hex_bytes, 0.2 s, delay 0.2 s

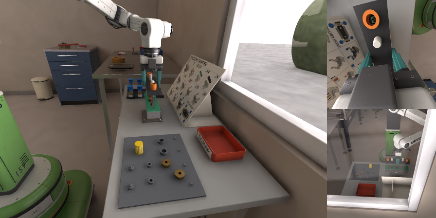R -48 221 691, 0 100 0, -99 0 -16, 56. Base. Camera 395, 2 45 89, 100 -3 0

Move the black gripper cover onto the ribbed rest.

6C97D57BD80080080083A800800800
